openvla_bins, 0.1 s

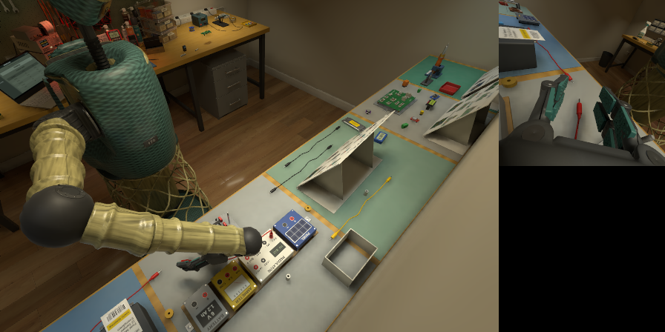R -209 302 853, -89 31 33, 0 -73 68, 56. Base. Camera 893, -3 -68 -73

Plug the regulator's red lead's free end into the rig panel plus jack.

126 130 132 128 128 128 108 128 128 128
